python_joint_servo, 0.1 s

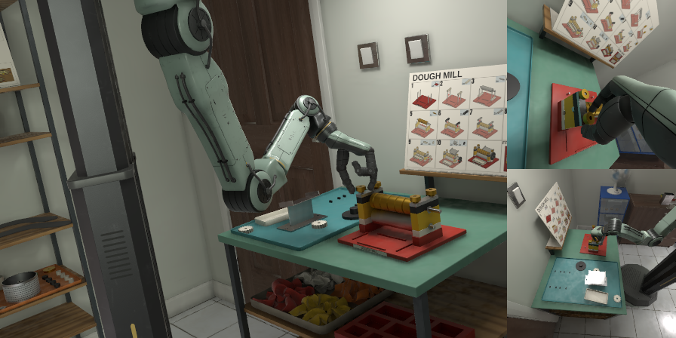R joints -44 15 106 -40 -105 39, 518 250 908, -5 -22 -97, 97 -26 1, 18, tips 19 31 148, 20 82 150, 8 54 86, -13 48 79. Torso joints 665. Base. Camera -1 -1158 1300, 16 97 -20, 97 -19 -16
arm.servo_j([-0.769, 0.253, 1.847, -0.690, -1.826, 0.682])
arm.gripper.move(0.018)
arm.move_thumb(0.019, 0.031, 0.148)
arm.move_index(0.020, 0.082, 0.150)
arm.move_middle(0.008, 0.054, 0.086)
arm.move_ring(-0.013, 0.048, 0.079)
torso.move(0.665)
base.move(0.000, 0.000, 0.000)

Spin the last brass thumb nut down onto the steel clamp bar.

arm.servo_j([-0.711, 0.166, 1.976, -0.550, -1.734, 0.759])
arm.gripper.move(0.019)
arm.move_index(0.020, 0.081, 0.150)
arm.move_middle(0.008, 0.054, 0.088)
